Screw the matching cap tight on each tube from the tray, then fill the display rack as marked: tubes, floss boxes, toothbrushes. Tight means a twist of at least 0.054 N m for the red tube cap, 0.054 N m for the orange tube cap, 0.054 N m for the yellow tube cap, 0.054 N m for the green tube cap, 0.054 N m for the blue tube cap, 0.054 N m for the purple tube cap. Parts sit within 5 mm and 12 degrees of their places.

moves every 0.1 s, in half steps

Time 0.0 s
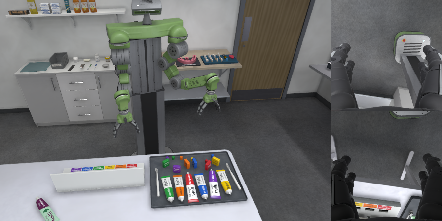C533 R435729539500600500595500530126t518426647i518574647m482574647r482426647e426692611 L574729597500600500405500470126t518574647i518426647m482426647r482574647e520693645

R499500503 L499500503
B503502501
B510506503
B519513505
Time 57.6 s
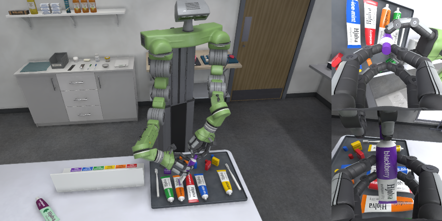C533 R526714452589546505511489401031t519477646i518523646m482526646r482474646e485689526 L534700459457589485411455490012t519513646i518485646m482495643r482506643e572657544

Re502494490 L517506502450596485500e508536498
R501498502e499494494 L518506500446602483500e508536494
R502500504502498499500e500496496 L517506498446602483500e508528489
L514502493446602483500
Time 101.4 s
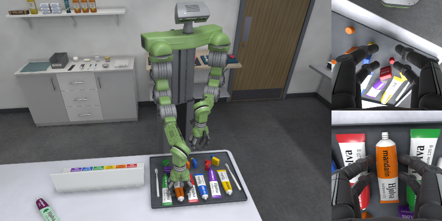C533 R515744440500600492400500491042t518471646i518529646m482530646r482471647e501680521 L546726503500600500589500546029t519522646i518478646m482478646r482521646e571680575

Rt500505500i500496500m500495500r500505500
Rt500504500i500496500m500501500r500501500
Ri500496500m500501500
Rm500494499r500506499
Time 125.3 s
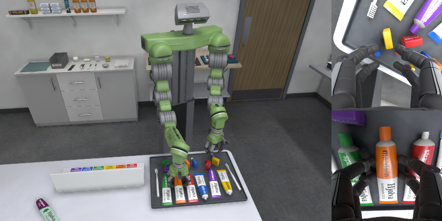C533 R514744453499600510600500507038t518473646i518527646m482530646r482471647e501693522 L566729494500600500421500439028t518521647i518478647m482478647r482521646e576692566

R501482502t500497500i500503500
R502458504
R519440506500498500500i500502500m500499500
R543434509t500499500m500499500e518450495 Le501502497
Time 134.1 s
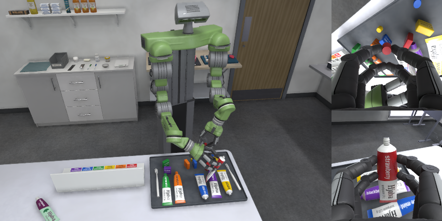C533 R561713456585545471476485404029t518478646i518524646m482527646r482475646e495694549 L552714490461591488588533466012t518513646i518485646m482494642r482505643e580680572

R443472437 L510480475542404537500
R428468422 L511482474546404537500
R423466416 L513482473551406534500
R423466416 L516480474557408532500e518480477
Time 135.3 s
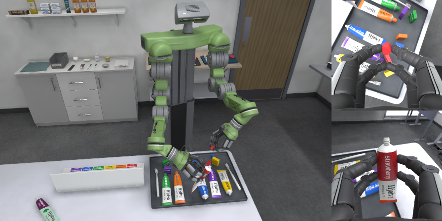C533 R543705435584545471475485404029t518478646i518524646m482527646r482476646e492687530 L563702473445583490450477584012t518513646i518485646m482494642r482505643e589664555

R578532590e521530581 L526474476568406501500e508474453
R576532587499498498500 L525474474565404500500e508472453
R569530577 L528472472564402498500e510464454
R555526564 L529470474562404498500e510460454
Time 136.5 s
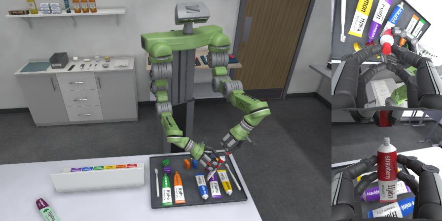C533 R563714457585544471476484404029t518478646i518524646m482527646r482476646e495694551 L572695461453588498424458451012t518513646i518485646m482494642r482505643e592653539

hold
hold
L493506504499498494500
L487514502497498490500
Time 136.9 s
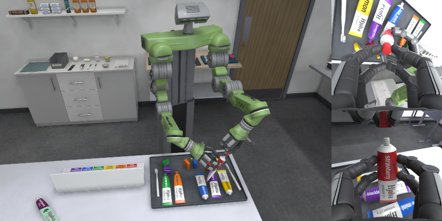C533 R563714457585544471476484404029t518478646i518524646m482527646r482476646e495694551 L572695461454589497423459451012t518513646i518485646m482494642r482505643e591653539

L486516503
L490512503498500496500
L495510503
L497508504497502499500
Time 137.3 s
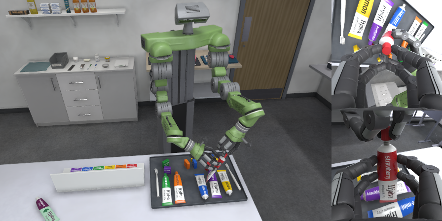C533 R563714457585544471476484404029t518478646i518524646m482527646r482476646e495694551 L569699461457590496422461451012t518513646i518485646m482494642r482505643e589656540

R501498502 L501504506493516499500
R501498502502498499500 L505502506484536499500
R501496502502496499500 L507504505474558498500
R501496502502494499500 L512506505464574496500
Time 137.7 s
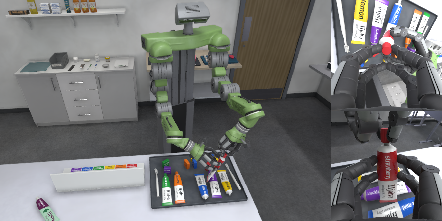C533 R563714457585544473477486404029t518478646i518524646m482527646r482476646e496694550 L570700462457590496412458477012t518513646i518485646m482494642r482505643e589658540

R501496502503494501500 L513504503457590495500
R501498502503494501500 L514506502454600494500
R501496502503494501500 L514506497453604495500
R501498502503494501500 L512506494453604495500
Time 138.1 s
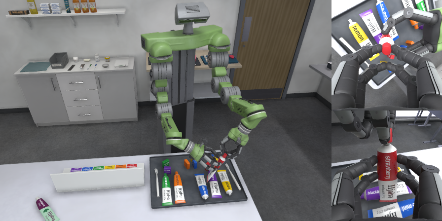C533 R563714457586545478481488403029t518479646i518524646m482527646r482476646e496693547 L573701461458591496422466552012t518513646i518485646m482494642r482505643e591662538

R501498502503494501500 L509504491452602493500
R501496502502492499500 L508502489452604493500
R501496502502492499500 L505500488453604495500
R501498502503494501500 L501498488453604495500
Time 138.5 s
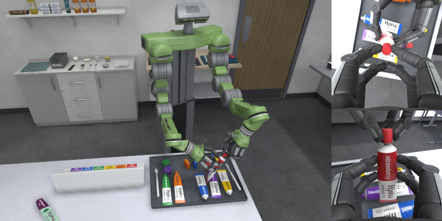C533 R563714457588545483486490401029t518479646i518524646m482527646r482476646e496693544 L575702458459591496482496598012t518513646i518486646m482494642r482505643e592664535

R501498502503494501500 L498498487450604494500
R499498503503494501500 L495496489450604494500
R501498502503494501500 L493494490452604493500
R501498502503494501500 L489494492452604493500
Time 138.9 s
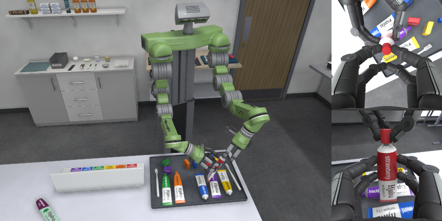C533 R563714457588546488491492401029t518478646i518524646m482527646r482476646e496692541 L574701455459591495555529578012t518513646i518485646m482494642r482505643e591665532

R501498502503494501500 L488492495451604496500
R501498502503492501500 L487492497451604496500
R501496502503492501500 L485490501452602493500
R501498502503494501500 L485492506452602493500
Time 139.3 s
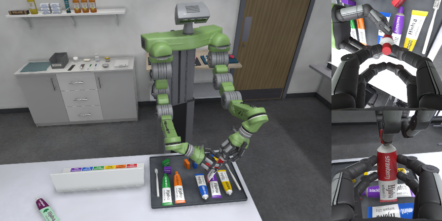C533 R563714457589546494496494400029t518478646i518524646m482527646r482476646e497690538 L571700453458591495591542505012t518513646i518486646m482494642r482505643e590665531

R501498502503494501500 L486492507453604495500
R501498502503494501500 L486492512453604495500
R501498502503494501500 L488492515451604496500
R501498502504494503500 L491496518451604496500
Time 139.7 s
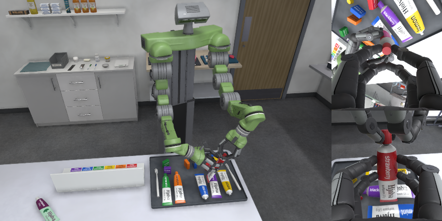C533 R563714457589546499501496400029t518478646i518524646m482527646r482476646e497689535 L568699454457590495564526428012t518514646i518486646m482494642r482505643e589667531

R503498501504494503500 L494496519452604493500
R503498501503494501500 L497496520452604493500
R501498502503494501500 L500498522453602495500
R501498502503494501500 L502500521453604495500
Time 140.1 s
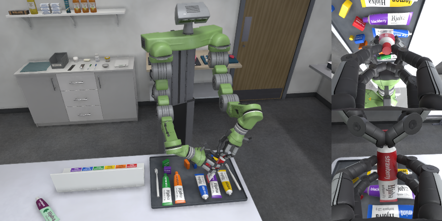C533 R563714457588547504506498400029t518478646i518524646m482527646r482476646e497688531 L567699458457590495495492400012t518514646i518486646m482494642r482505643e588671533

R501498502503494501500 L506500520453604495500
R501498502504494500500 L509502518454602494500
R501498502503494501500 L510502515460590496500
L509502513464576496500
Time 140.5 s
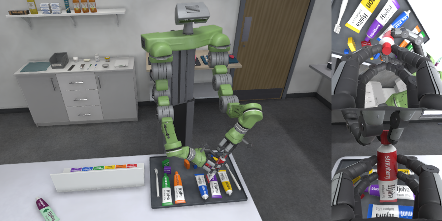C533 R563713457588547509510501401029t518478646i518524646m482527646r482476646e498686528 L569699460457590496431465437012t518513646i518486646m482494642r482505643e589674534

R500498504500496500500 L508502512474556498500
L506500508483538498500
L503498505490518498500
R501498502 L503498505496506500500
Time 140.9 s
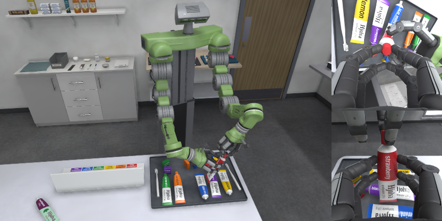C533 R563713457588547511512501401029t518478646i518524646m482527646r482476646e498686527 L570700461458591496415459466012t518513646i518485646m482494642r482505643e589675534

hold
R502498504500500500500
hold
hold
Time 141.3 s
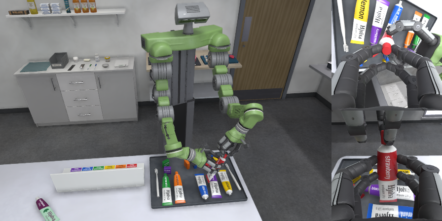C533 R563714457588547511512501401029t518478646i518524646m482527646r482476646e498686527 L570700461457590496415459467012t518513646i518486646m482494642r482505643e589675534

Lt500492496i500512495m500507496r500493496
L500496504500498500500t500501500i500501500m500501500r500499500
L500496504503496501500i500499500m500499500r500501500
Rt500509498 L498496505503494501500t500501500i500498500m500499500r500501500
L498496505507484501500t500502500i500498500m500498500r500502500
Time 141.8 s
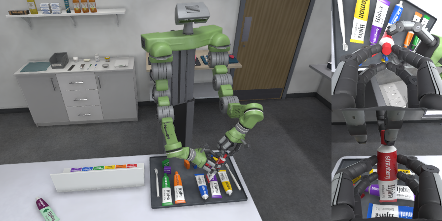C533 R563714457588547511512501401029t518478646i518524646m482527646r482476646e498686527 L570700461457590496416459464016t518515646i518483646m482493643r482507643e589675534

L497496504514470502500t500503500i500498500m500498500r500502500
L494494501524448503500t500504500i500495500m500492502r500509502
L492492497533428503500t500504500i500496500m500490502r500510502
L493492495540414504500i500498500m500490503r500510503
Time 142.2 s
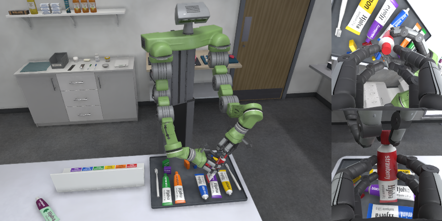C533 R563714457588547511512501401029t518478646i518524646m482527646r482476646e498686527 L568699460457590496437467430024t518519646i518479646m482486644r482513644e589673534

L494494492543404505500r500507502
L497494490546400506500m500496501
L499494489546400506500
L503496489546400506500
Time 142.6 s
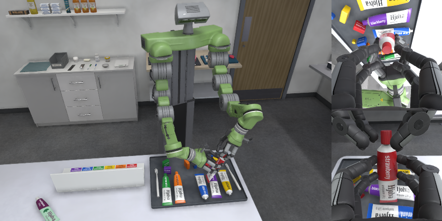C533 R563714457588547511512501401029t518478646i518524646m482527646r482476646e498686527 L567698457457590495502496400026t518521646i518479646m482480646r482520646e588669532

L505498488546400506500r500501500
L508500489546400506500
L510500493547400505500
L512502496547400505500
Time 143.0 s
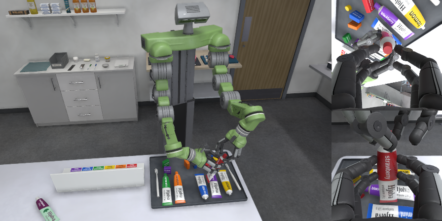C533 R563714457588547511512501401029t518478646i518524646m482527646r482476646e498686527 L569699454457590495568528432026t518521646i518479646m482480646r482521646e589665531

Re500498496 L514502497545398504500e506492495
L515504499545398504500e507496496
L515506503546400506500e507494496
L514504506546400506500
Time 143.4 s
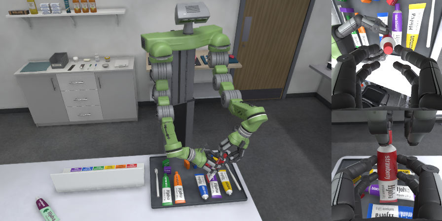C533 R563713457588547511512501401029t518478646i518524646m482527646r482476646e498685527 L571700453458591494590542508026t518521646i518479646m482479646r482521646e590663531

L514506511546400506500
L515504512546400506500
L513502516546400506500
L509502518547398505500
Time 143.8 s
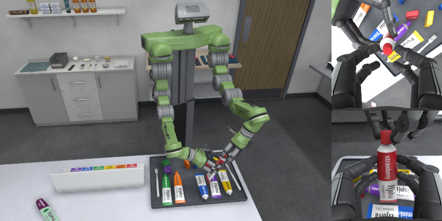C533 R563714457588547511512501401029t518478646i518524646m482527646r482476646e498685527 L574701455459591495555529578026t518521646i518479646m482479646r482521646e591661533

L507502519547398505500
L504500521546400506500
Re500502496 L499498521546400506500e502488513
L497498520547400508500
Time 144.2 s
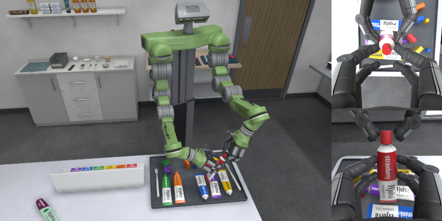C533 R563714457588547511512501401029t518478646i518524646m482527646r482476646e498685527 L575702458459591496484497599026t518521646i518479646m482479646r482521646e591659537

L494496519547400508500
L493494517547400505500e498490510
L490494516547400505500e496502505
Re501502497 L489492513546400506500e496498505
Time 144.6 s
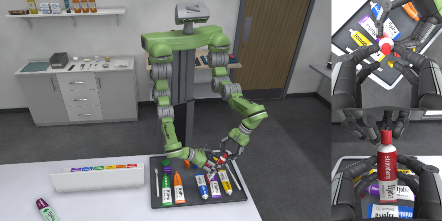C533 R563714457588547511512501401029t518478646i518524646m482527646r482476646e498685527 L573701461458591496423467555026t518521646i518479646m482479646r482521646e590657539

R499498503 L487492509546402506500e494496501
L488492506541412506500e494496496
L489492505536426504500t500498500i500502500m500501500r500498500e495498496
Re500502496 L493494504526444502500t500492500i500508500m500507500r500492500e496492497
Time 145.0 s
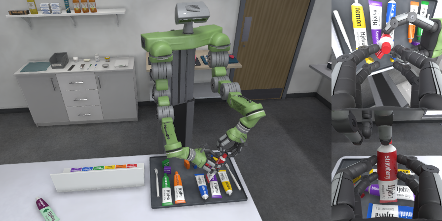C533 R563713457588547511512501401029t518478646i518524646m482527646r482476646e498686527 L571700462457590496411457487025t518520646i518479646m482480646r482521646e589656540

L496496502516462501500t500499500i500502500m500502500r500498500
L499496503507482501500t500493498i500511497m500511497r500489497
L500498504503494501500t500497500i500499500m500502500r500497500
Lm500503501r500497501
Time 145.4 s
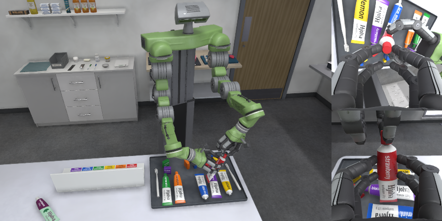C533 R563713457588547511512501401029t518478646i518524646m482527646r482476646e498686527 L570699462457590496415459468015t518515646i518484646m482487645r482512645e589655540

Lt500503501i500498501m500501502r500499502
L502498504497504499500t500497499i500508498m500504499r500495499
L505500504491518500500t500490495i500518493m500514493r500486493
L505502504483536498500t500481492i500527488m500523488r500477487
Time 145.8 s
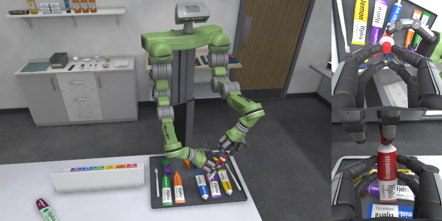C533 R563714457588547511512501401029t518478646i518524646m482527646r482476646e498686527 L570699462457590496413458474014t518514646i518485646m482491645r482508645e589655541

L509502504473558496500t500482492i500526488r500480489
L511504503464576496500r500483491
Re501498497 L513506500458592497500e509528486
R502498504 L514506497453602495500
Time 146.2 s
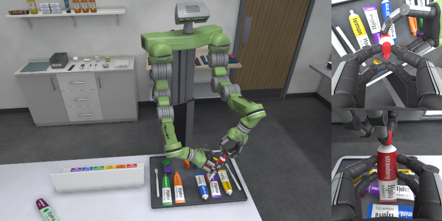C533 R563714457588547511512501401029t518478646i518524646m482527646r482476646e498686527 L572701461458591496413461532011t518513646i518486646m482494643r482505643e590660539

L514504493450606494500
L512502492450606494500
L508502489452606493500
L505500488452606493500
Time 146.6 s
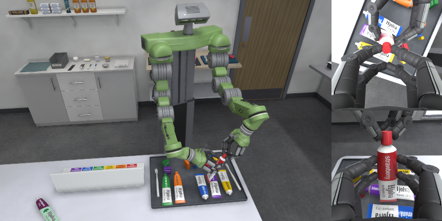C533 R563714457588547511512501401029t518478646i518524646m482527646r482476646e498686527 L575702459459591496465488593011t518513646i518486646m482494643r482505643e591663536

L500498487450606494500
L497498486450606494500
L494496488451606496500
L493494490451606496500
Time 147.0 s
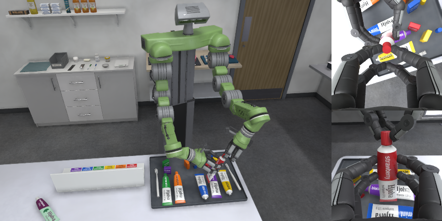C533 R563714457588547511512501401029t518478646i518524646m482527646r482476646e498686527 L575701455458591495541523588011t518513646i518486646m482494643r482505643e592664533

L489494492450606494500
L487492496450604494500
L484492499450606494500
L483490502450606494500
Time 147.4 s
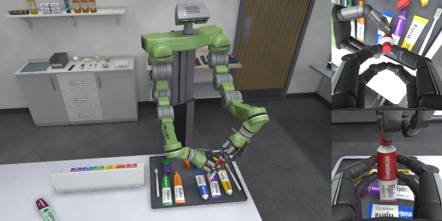C533 R563714457588547511512501401029t518478646i518524646m482527646r482476646e498686527 L572700453458591495588542522011t518513646i518486646m482494643r482505643e590665531

L483492506450606494500
L485492510450606494500
L487494514450606494500
L488494515450606494500
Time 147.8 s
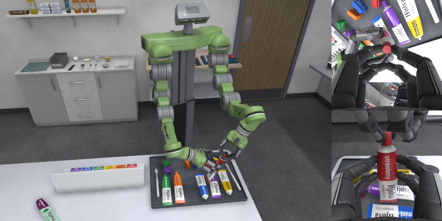C533 R563714457588547511512501401029t518478646i518524646m482527646r482476646e498686527 L569699454458590494573530439011t518513646i518486646m482494643r482505643e589667531

L489496519453604495500
L493496522453606495500
L498498521450606494500
L500500522450604494500
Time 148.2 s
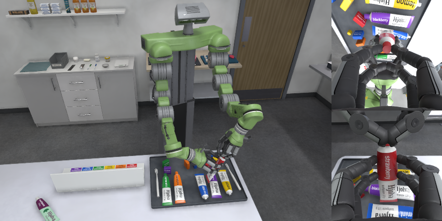C533 R563714457588547511512501401029t518478646i518524646m482527646r482476646e498686527 L567698457457590495507497400011t518513646i518486646m482494643r482505643e588671532

L504502521455598496500
L505502518461588495500
L506502515466574495500
L506502512471562497500
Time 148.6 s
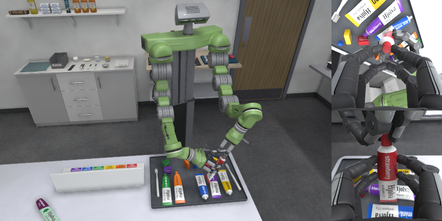C533 R563714457588547511512501401029t518478646i518524646m482527646r482476646e498686527 L568699460458590495445470422011t518513646i518486646m482494643r482505643e588674533

L506502512477552498500
L505502511479546499500
L505502509481540498500
L504500507483534498500
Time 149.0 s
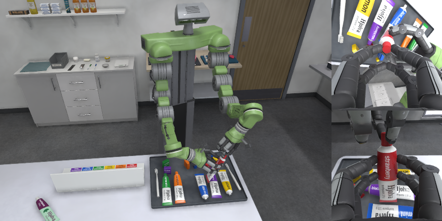C533 R563714457588547511511501401029t518478646i518524646m482527646r482475646e498686527 L569700461457590496422461451011t519513646i518486646m482494643r482505643e589675534

L504500507487528497500
Rt500510496 L504500507491522500500
L503498505494512501500
hold
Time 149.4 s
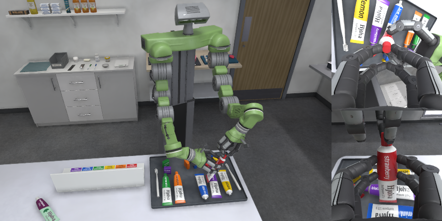C533 R563714456588547510511501401029t518478646i518523645m482526645r482475646e498686527 L570700461457590496415458466011t520513646i518486646m482494643r482505643e590675534

hold
hold
Lt499491496i500513495m500508496r500491496
Lt500499500i500501500m500501500r500499500
Lt500501500i500499500m500499500r500501500
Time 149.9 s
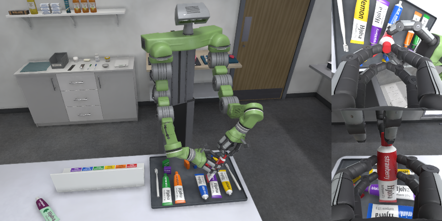C533 R563714456588547510511501401029t518478646i518523645m482526645r482475646e498686527 L570700461457590496415458466012t520514646i518485646m482494643r482506643e590675534

L501496506t500502500i500499500m500499500r500502500
Ri500486496 Lt500502500i500499500m500498500
Lt500503500i500498500m500498500r500502500
Lt499506500i500495500m500492501r500509501
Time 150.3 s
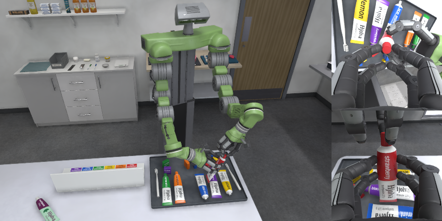C533 R563713457588547511512501401029t518478646i518524646m482526646r482475646e498686527 L570700461457590496415458467017t520516646i518483646m482492643r482508644e590675534

Lt499505500i500494500m500490502r500511502
Lt499503500i500496500m500490502r500510502
L501498506i500499500m500493502r500507502
hold
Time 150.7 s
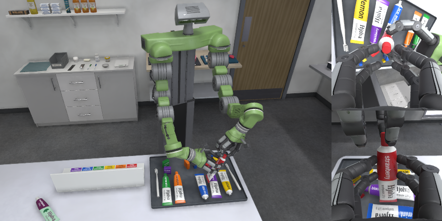C533 R563714457588547511512501401029t518478646i518524646m482526646r482475646e498686527 L570700461457590496415458467027t519521646i518478646m482481645r482518646e590675534

hold
hold
L510476506
L522456507502498499500
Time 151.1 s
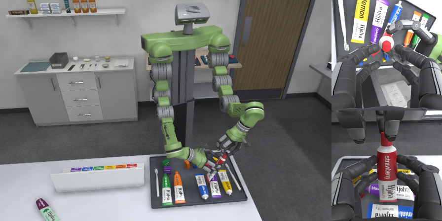C533 R563714456588547511512501401029t518478646i518524646m482526646r482475646e498686527 L571697462457590496415458466026t519521646i518479646m482480646r482520646e590674535

Re500502496 L533466508513472500500e516448505
R500498504 L541494506529438503500t500501500i500499500m500498500r500502500
R485502501487492509500 L544518507539412505500
R464510496471482517500 L543532509546400506500
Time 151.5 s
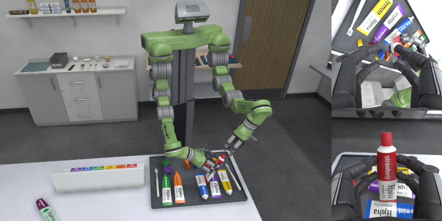C533 R561714456585552511516495401029t518478646i518524646m482526646r482475646e498686527 L579697462457590495444470422028t519522646i518478646m482478646r482522646e594667536

R452512491455470526500 L539532509546396506500
R448518491446460535500 L536530513547394505500
R449518493443452538500 L532528515547394505500
R453520495446446539500 L531526518546394506500
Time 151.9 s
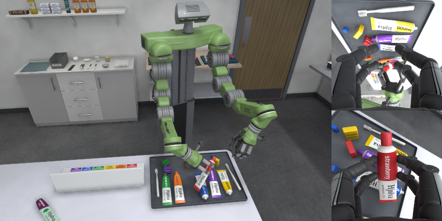C533 R549719454566574510549467419029t518478646i518524646m482526646r482475646e498685524 L587704464458590494519502402028t519522646i518478646m482478646r482522646e597668540

R456520498453442540500 L531524518547394508500
R458522501457440540500 L530524518547394508500
R461526502462438540500 L530522518547396508500
R460530505467436542500 L529520521548396509500
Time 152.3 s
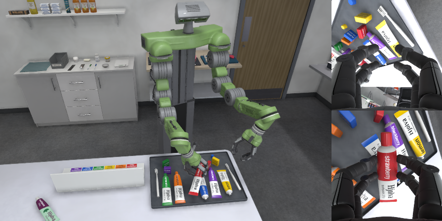C533 R539726453537592508587468462029t518478646i518524646m482526646r482475646e501685523 L593709467458590492580533449028t519522646i518478646m482478646r482522646e599668545

R460534509473434543500 L528518524546394510500e512500519
R459538512480436544500 L526518525548394509500e510498520
R466546513489450539500 L526518525548396509500e510490515
R476548510494468532500e512518501 L528514524548396509500e510486515
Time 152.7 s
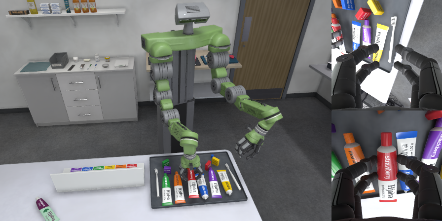C533 R530735455506600505600494504029t518478646i518524646m482527646r482475646e505690524 L599713472458590491585542532028t519522646i518478646m482478646r482522646e601667550

R488546508497484520500e511522508 L527516527549396508500e509488513
R496538505t500509497i500487496m500486496r500515495e507514501 L527514527551396507500e510494511
R500530504498500501500t500504499i500494499m500494499r500506499e502516504 L525514527552400500500e506500504
R499520503t500499500i500501500m500501500r500499500e501514502 L523508527554402495500
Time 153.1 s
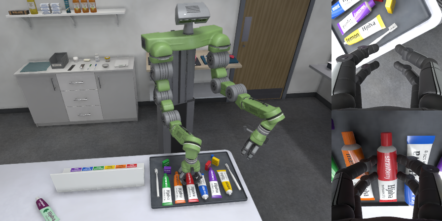C533 R529743456499600504600500509030t518478646i518524646m482527646r482475646e506694525 L605717477462592495533519592028t519522646i518478646m482478646r482522646e602666553

R499510503t500499500i500501500m500501500r500499500e500506500 L523508527553404489500e500496491
Rt500498500i500502500m500501500r500498500e501502497 L523508527552406482500e499502485
R499500503t500498500i500502500m500502500r500498500e501500497 L522510529551408476500e495500482
Rt500496500i500504500m500504500r500496500e501498497 L522508529549410473500e494486480
